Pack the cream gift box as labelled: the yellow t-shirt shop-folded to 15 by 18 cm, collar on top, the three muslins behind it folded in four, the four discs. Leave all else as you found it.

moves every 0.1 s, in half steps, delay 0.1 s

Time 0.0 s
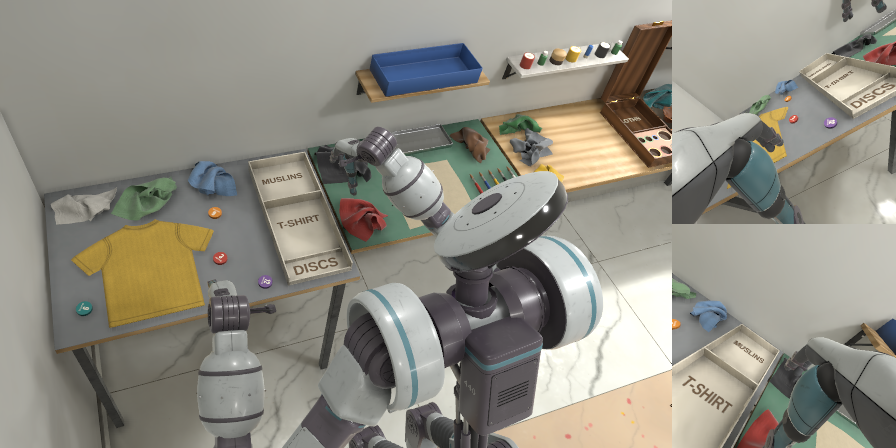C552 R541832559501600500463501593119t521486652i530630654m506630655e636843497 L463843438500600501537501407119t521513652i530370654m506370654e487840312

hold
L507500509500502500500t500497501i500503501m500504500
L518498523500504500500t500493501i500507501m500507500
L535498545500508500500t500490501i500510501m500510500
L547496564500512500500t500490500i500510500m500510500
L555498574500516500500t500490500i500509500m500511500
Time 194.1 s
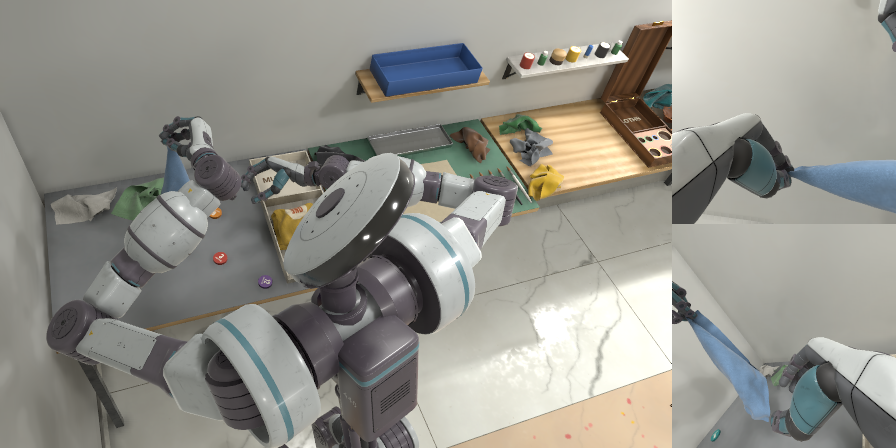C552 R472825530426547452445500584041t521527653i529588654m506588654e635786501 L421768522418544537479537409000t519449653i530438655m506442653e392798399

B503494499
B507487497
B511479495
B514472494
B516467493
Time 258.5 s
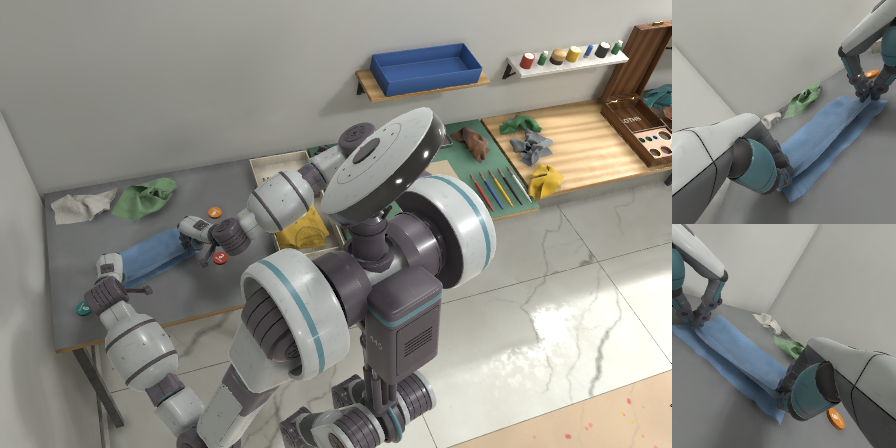C552 R426875515481597518427474563000t521553652i530565656m506555652e549788544 L378874481491597524535526410000t520447653i529437655m506436654e459851358

hold
Re510514499
Re525538490 L500500500
Re535558483
Re538562477
Re538564475
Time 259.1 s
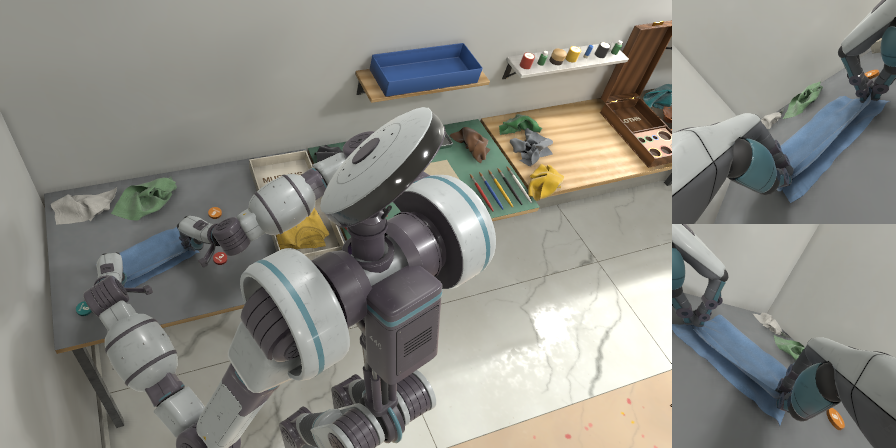C552 R426875515481597517427475563000t521553652i530565656m506555652e554797541 L378874481491597524535526410000t520447653i529437655m506436654e459851358

R500498502e536564471
Re534564468
Re533562464
Re531562462
Re529560458
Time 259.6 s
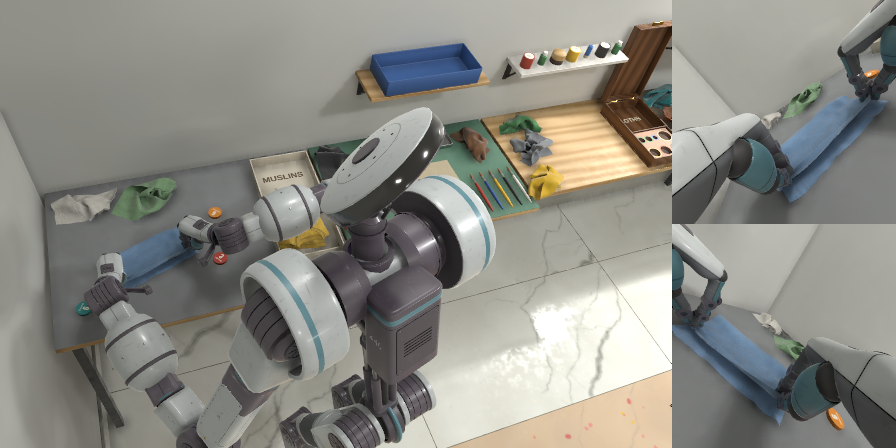C552 R426875515481597517427475563000t521553652i530565656m506555652e562812533 L378874481491597524535526410000t520447653i529437655m506436654e459851358

Re527558456
R500500502e525558454
R502502502e522556451
Re517538465
hold
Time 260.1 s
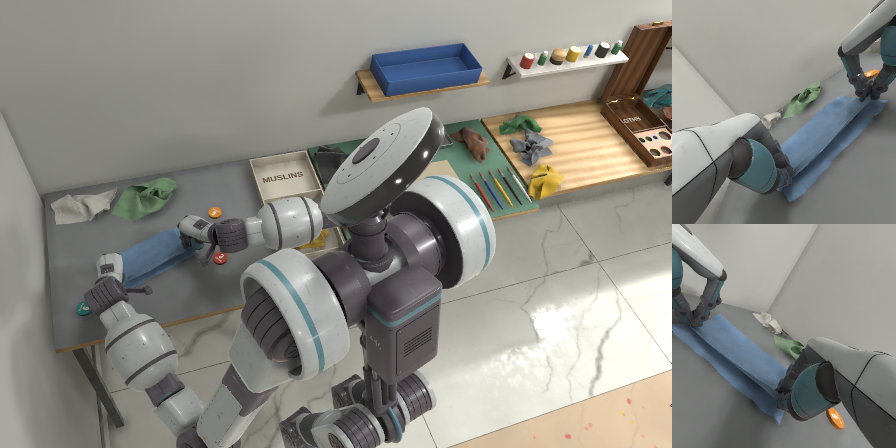C552 R426875515481597517427475563000t521553652i530565656m506555652e567825522 L378874481491597524535526410000t520447653i529437655m506436654e459851358

hold
hold
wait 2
R502498498t504527487i498476489m501497497 L500500496t505469486i499521490m500511495
R504498494t503515493i499487494m500505500 L503500492t504482492i500507497m500503497
R507500492t501494499i500506500m499514502 L503500490t502506499i500492499m500490499
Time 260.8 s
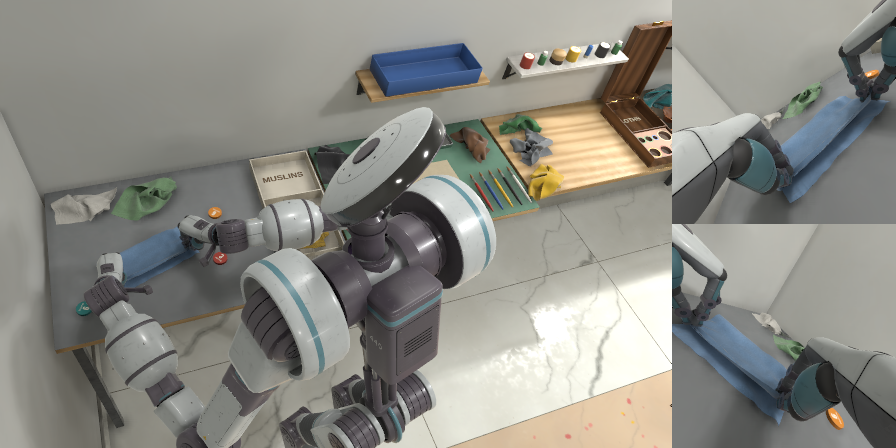C552 R427875515481597517427474563000t521553652i530565656m506555651e568826522 L378874481491597524535526410000t520447653i531438655m506436655e460851357

R509500493t501482501i500516500m499522504 L503500490t502515500i500482500m500483500
R508500495t500477502i498518500m499519503 L505500490t502518501i500484501m500482502
R506498494t500483502i499514499m501515501 L505500490t500516501i500487500m500490501
R507500492t500494500i500505499 L505500492
R507500492t500499500 L503500492
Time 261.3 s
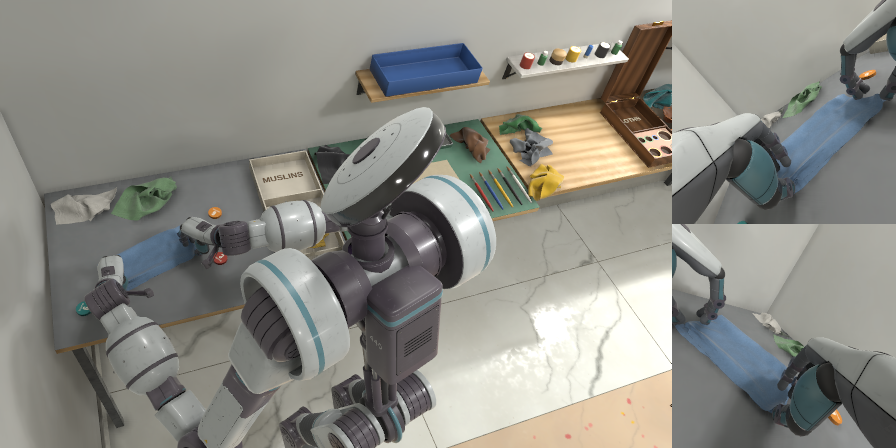C552 R428875513481597517427474563029t521532653i530584655m505580654e569826521 L379874478491597524535526410027t521465653i530418655m506417655e461851355

R507502492 L505502492
R506500494 L505500492
L502500494
hold
hold
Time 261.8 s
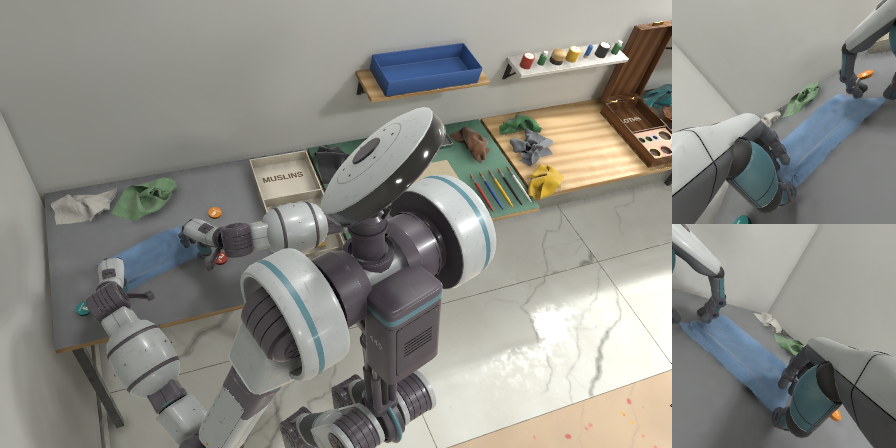C552 R430875512481597517427474563031t521532653i530584655m506583654e571827521 L380874476491597524535526410030t521467653i530417654m506417655e461851353

hold
hold
R502476496t500499500i500501500m500502500 L504478496
R507454492t500495500i500505500m500506500e499488514 L506456494
R507438490500496500500t500492500i500508500m500509500e500478522 L507438492
R507448490500490498500t500490500i500510500m500510500e502474526 L507440492498502500500
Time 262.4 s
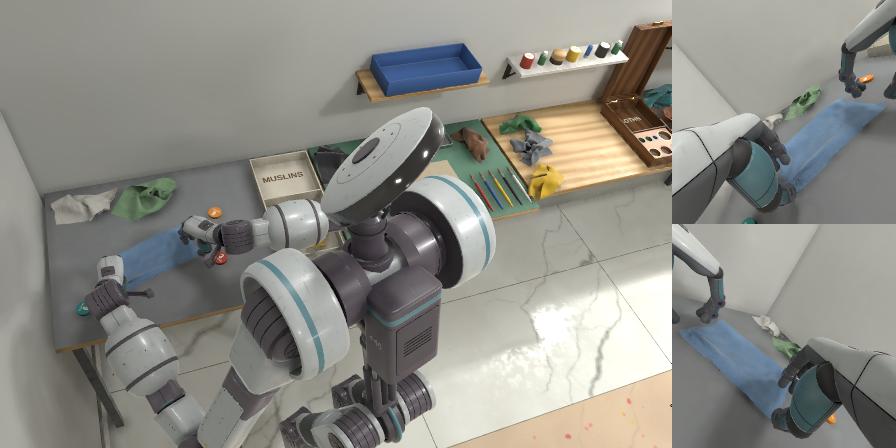C552 R431868511480597517426474562040t521528653i530588655m506589654e571825523 L381866475490597524535526410030t521467653i530417654m506417655e460850353

R500462496500480496500t500490500i500510500m500510500 L502450496496502500500
R496480500498470494500 L500464500496504500500
R492490501499464492500m500503500 L498474502496504498500
R490490499499464492500 L496474502496504498500
R486492497499464492500 L496476500494504498500
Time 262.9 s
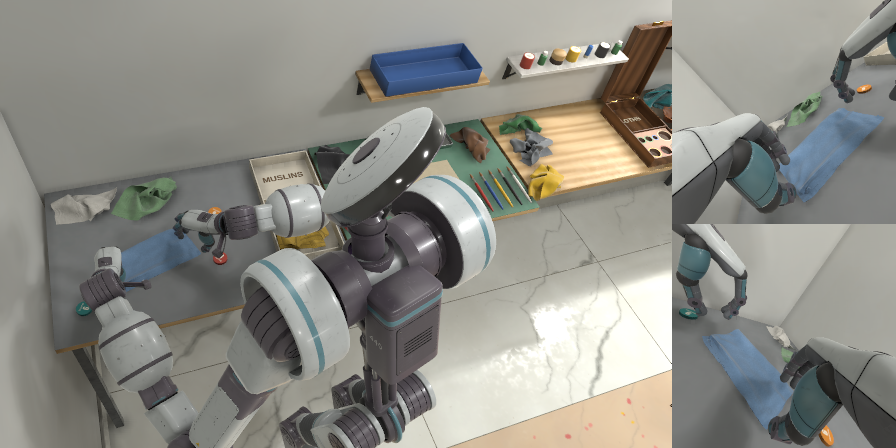C552 R430862510482598513412478542059t521518653i530598655m506598654e572816532 L381857475492597522533523408030t521467653i530417654m506417655e454848353

R484494497499464492500e489448539 L496478500494506498500
R480494497498462494500 L496478500496506500500
R476494498498462494500 L496482500496504500500
R474496496499464492500 L496486500496504498500e481494509
R470494496499464492500 L492484499496504498500
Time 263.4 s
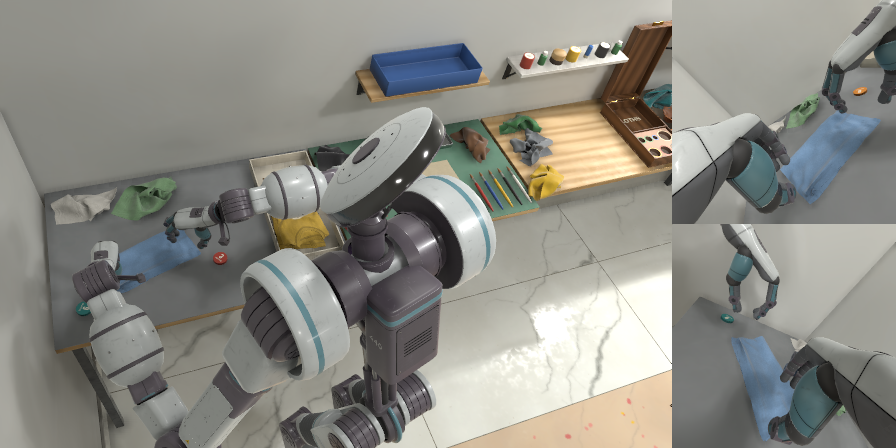C552 R425861509485599508402485513060t521518653i530598655m506598654e567803540 L380852475493598518529519406030t521467653i530417654m506417655e448846354

R466496494499464492500 L490486499496506498500
R462496495498464494500 L490486499494506500500
R460498495499464492500 L492488499
R458496497499464492500 L490490499496504498500
R454496499499464492500e429438507 L488490499496504498500
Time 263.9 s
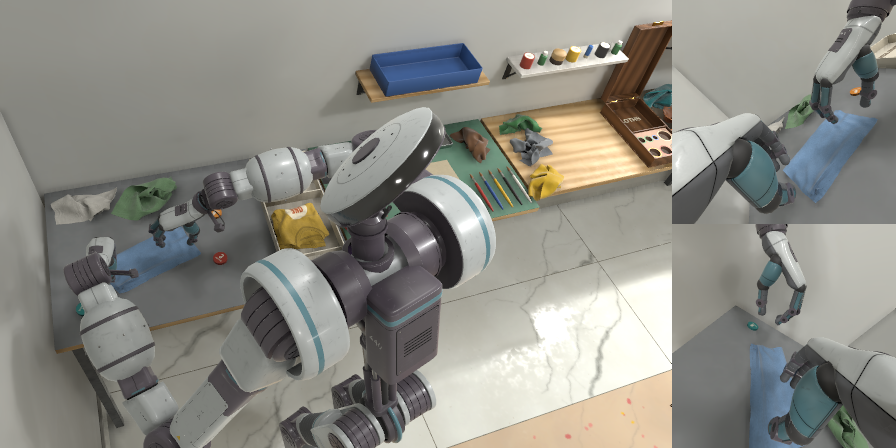C552 R416860507491600503402492482060t521518653i530598655m506598654e554789545 L378849474495599514526515404030t521467653i530417654m506417655e442843355

R450496498498464494500e426448499 L486492499496504498500
R446498498498466494500e423462488 L486496499494504498500
R444500498501466492500 L484496499494504498500
R438498497501466492500 L482492501496506500500
R438498497500466494500 L482496499496506500500
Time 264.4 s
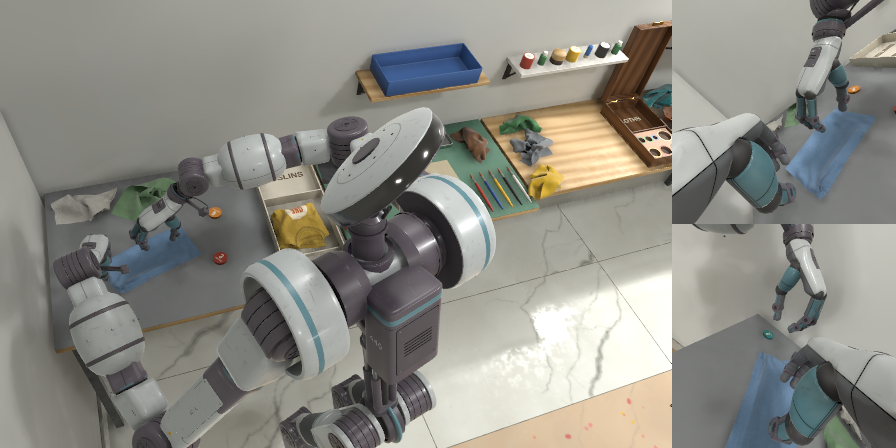C552 R403859507497600501412498453060t521518653i530598655m506598654e534781541 L374847474497599510522510403030t521467653i530417654m506417655e436840357

R448500496498470494500 L484500497
R460500499500478496500 L488498499498502500500
R478498500500488498500
hold
hold
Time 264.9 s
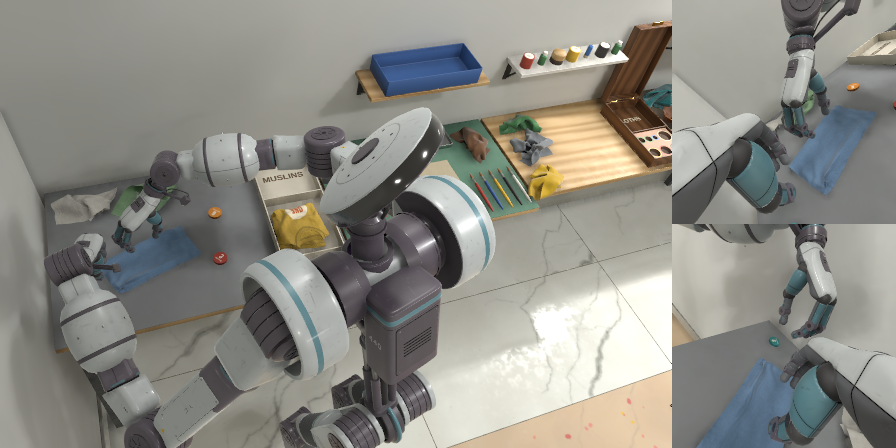C552 R395859506500600500421500439060t521518653i530598655m506598654e522783533 L372847474497600508520509402030t521467653i530417654m506417655e433838357

R500498500
hold
hold
hold
R500502502
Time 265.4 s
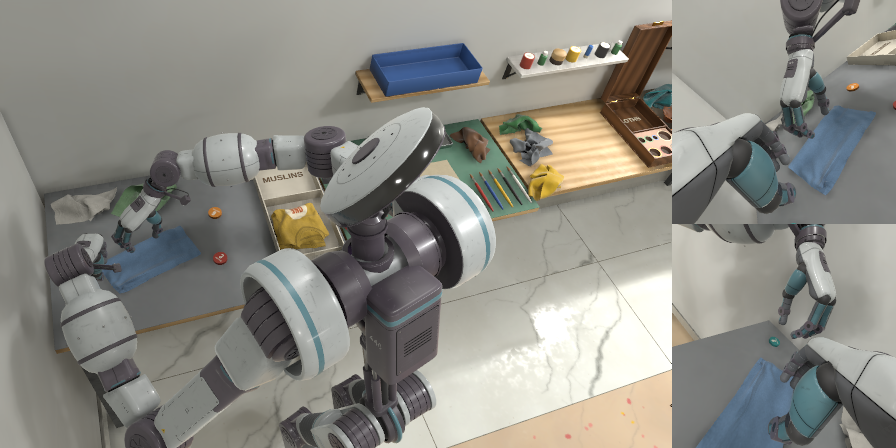C552 R394859506500600500421500439060t521518653i530598655m506598654e522783533 L372847474497600508520509402030t521467653i530417654m506417655e433838357

L500500500
hold
hold
R502510498
R504524496500502500500
R508538497
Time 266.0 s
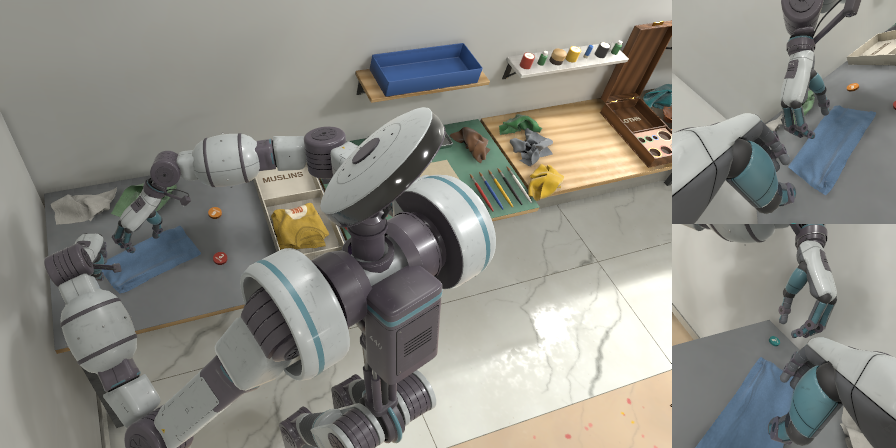C552 R395863506500600500420500440060t521518653i530598655m506598654e523784533 L372847474497600508520509402030t521467653i530417654m506417655e433838357

R508546497500504500500e506516496
R508546497500504500500
R506542496
R502538498500502500500
R500536498
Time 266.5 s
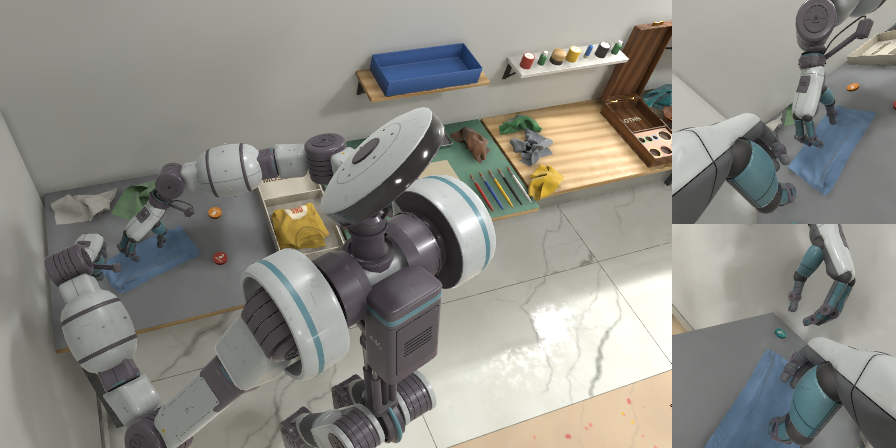C552 R396872506500600500419500441060t521518653i530598655m506598654e523789531 L372847474497600508520509402030t521467653i530417654m506417655e433839357

R500532500
R500528502
R500520500
R500514498
R500506500
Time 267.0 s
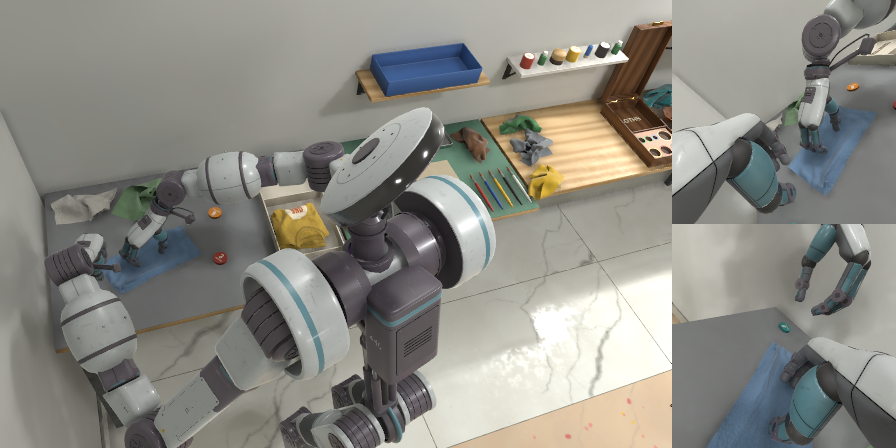C552 R396878505500600500419500442060t521518653i530598655m506598654e523792529 L372847474497600508520509402030t521467653i530417654m506417655e433839357

hold
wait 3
R502500502
hold
hold
hold
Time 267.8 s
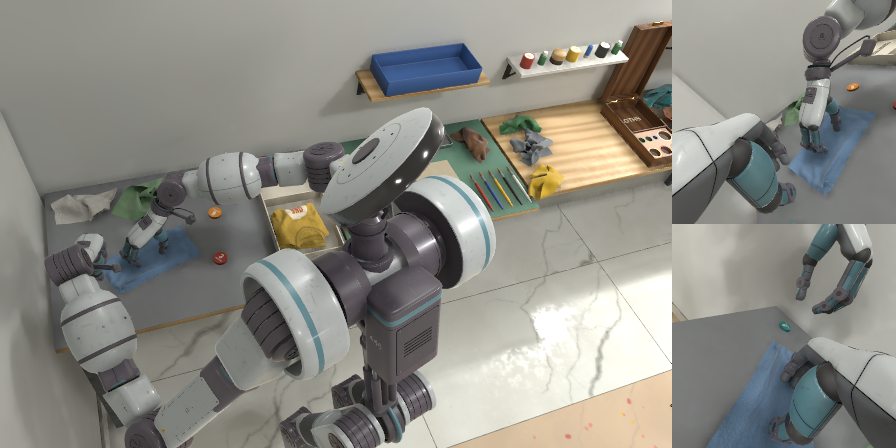C552 R397879506500600500419500442059t521519653i530598655m506598654e523793529 L372847474497600508520509402030t521467653i530417654m506417655e433839357

Rt500503500i500498500m500498500
Rt500506500i500495500m500495500
hold
Rt500504500i500495500m500495500
Rt500504500i500495500m500495500
Ri500495500m500495500
Rt500504500i500495500m500495500
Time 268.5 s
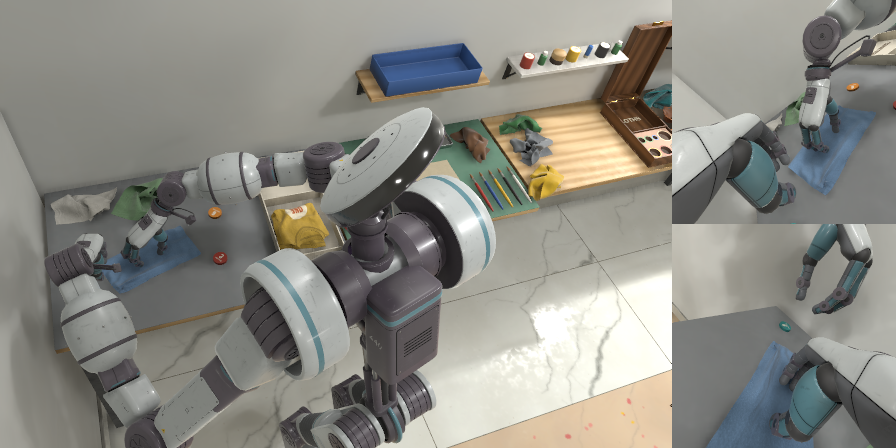C552 R397879506500600500419500442045t521525653i530590655m506590654e523793529 L372847474497600508520509402030t521467653i530417654m506417655e433839357

Rt500504500i500495500m500495500
Rt500504500i500495500m500495500
Rt500504500i500495500m500495500
Rt500504500i500495500m500495500
Rt500505500i500495500m500495500
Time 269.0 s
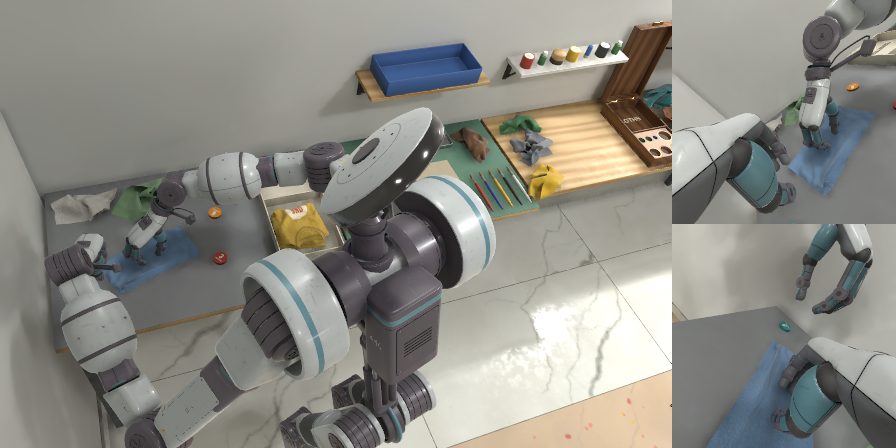C552 R397879506500600500419500442030t521531653i530582655m506582654e523793529 L372847474497600508520509402030t521467653i530417654m506417655e433839357

Rt500505500i500495500m500495500
Rt500505500i500495500m500495500
Rt500505500i500495500m500495500
Rt500505500i500495500m500495500
Rt500505500i500495500m500495500
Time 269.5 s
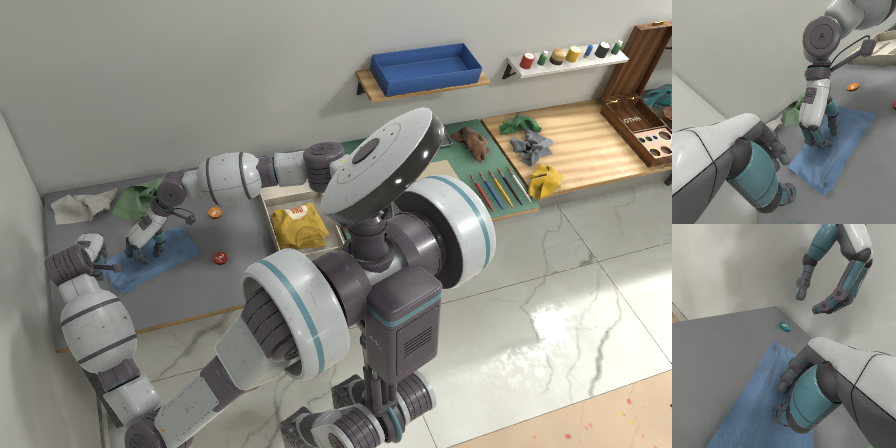C552 R397879506500600500419500442016t522538653i530575655m506574654e523793529 L372847474497600508520509402030t521467653i530417654m506417655e433839357

Rt500505500i500495500m500495500
Rt500505500i500494500m500495500
Rt500505500i500494500m500495500
Rt500505500i500494500m500495500
Rt499505500i500494499m500495500
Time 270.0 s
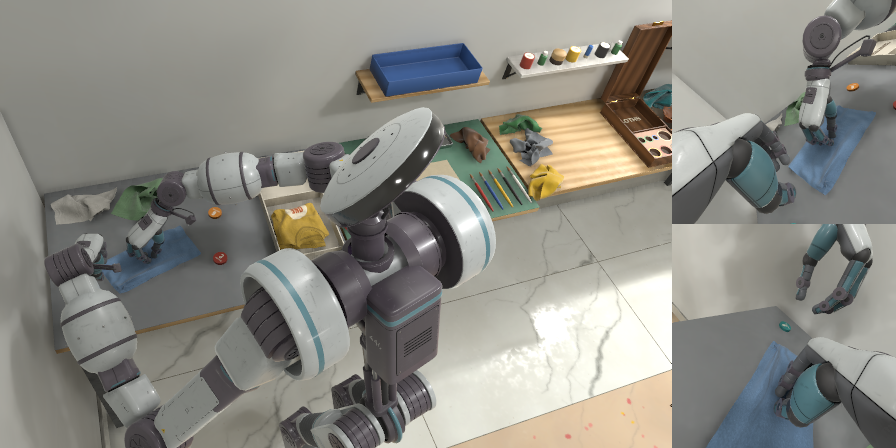C552 R397879506500600500419500442000t522546653i530566655m506567655e523793529 L372847474497600508520509402030t521467653i530417654m506417655e433839357

Rt499505500i500495499m500495500
Rt500506500m500496500
Rt500507499
Rt501514496i499491497m500496498
Rt503525490i498482493m501492496
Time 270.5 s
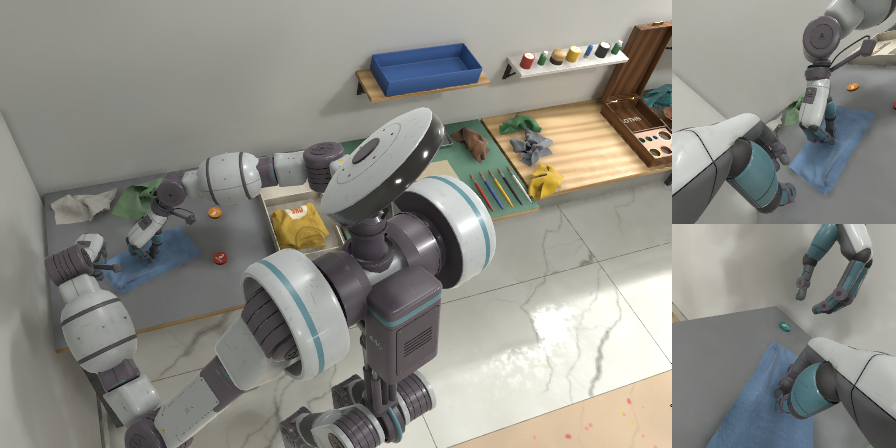C552 R397879506500600500419500442000t521550654i531564655m506561655e523793529 L372847474497600508520509402030t521467653i530417654m506417655e433839357

Rt504534484i498476489m501489494
hold
hold
Ri499476489
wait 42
R500494500
R500486500
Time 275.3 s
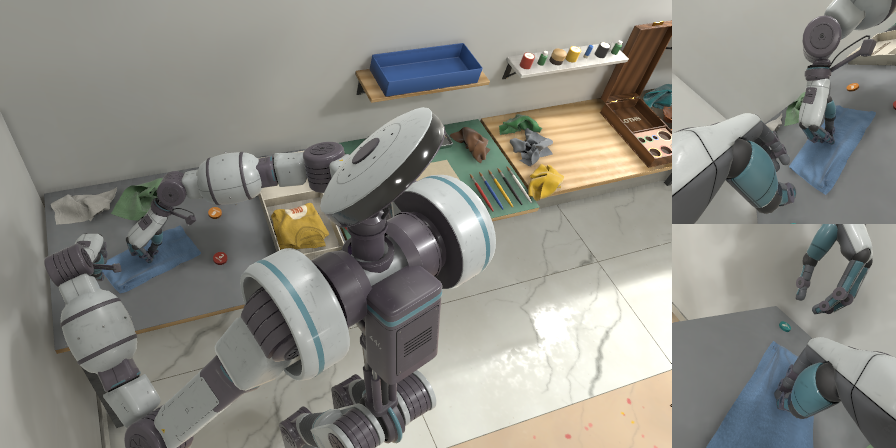C552 R397879506500600500419500442000t520553653i530563655m506559654e523792529 L372847474497600508520509402030t521467653i530417654m506417655e433839357

R500474500
R500470500e503478512
R500466498
R500466500
R500466498
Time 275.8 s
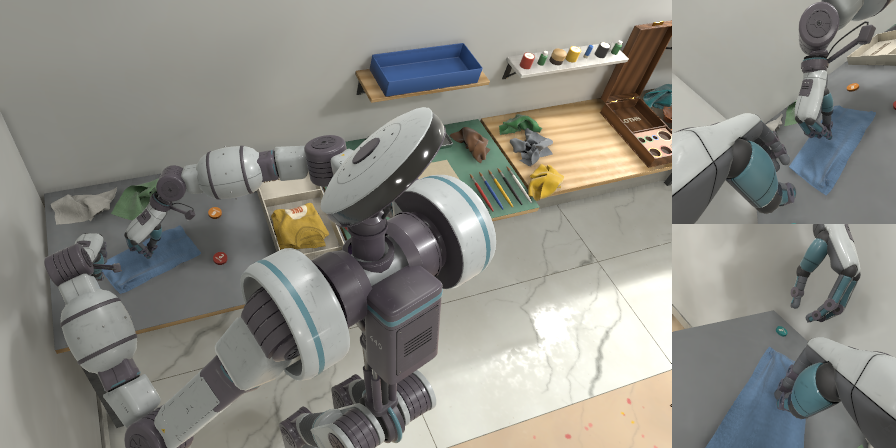C552 R397871506500600500419500442000t520553653i530563655m506559654e524788532 L372847474497600508520509402030t521467653i530417654m506417655e433838357

R500466500
R500472500
R500480500t501498500i501502500m500505501
R500490500
Rt500498500i501502500m499505501
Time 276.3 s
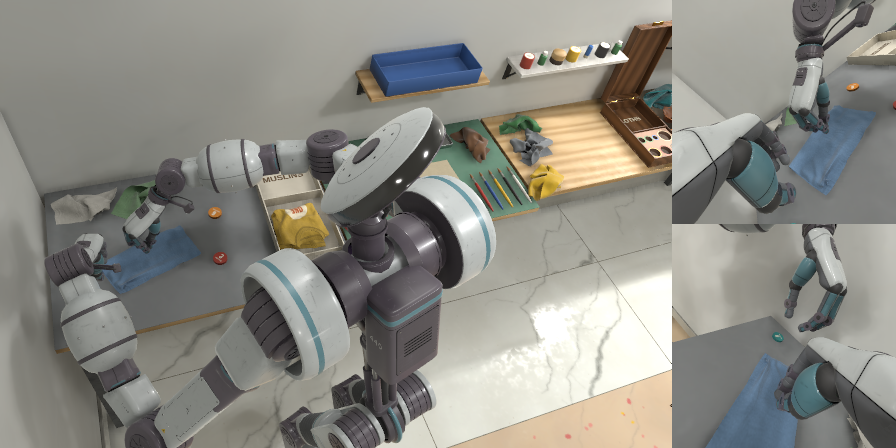C552 R397865505500600500419500442000t520551653i530565655m506563655e524785533 L372847474497600508520509402030t521467653i530417654m506417655e433838357

Rt500501499i500499499m499502500
hold
Rt502511496i499493497m501497498
Rt502516494i499489496m501495497
R500502500t502511496i500494497m501499498
R500504500t501491500i501511501m500514501
R500508500t501472502i501523502m499529503
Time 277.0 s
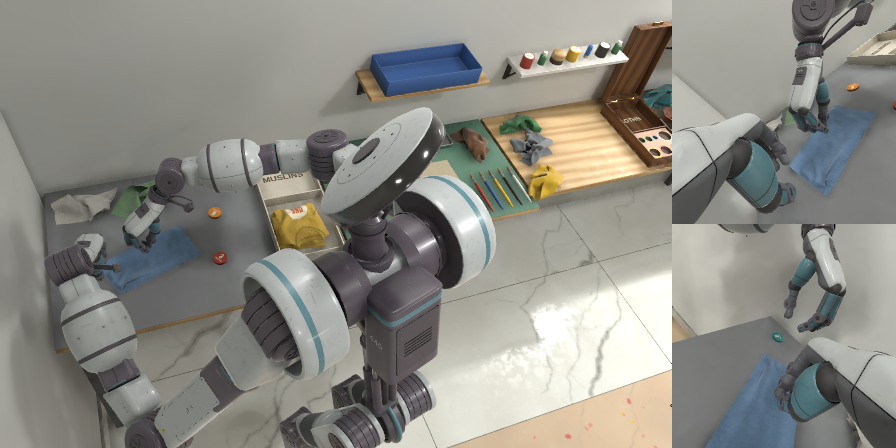C552 R397865506500600500419500442000t520553651i531567654m506567653e524785533 L372847474497600508520509402030t521467653i530417654m506417655e433838357

R500512500t501467502i502531501m500529501
R500516500t500473500i499521499
R500516500t500486499i498513499m501509499
R500516498
R500516498t500498500e498502498
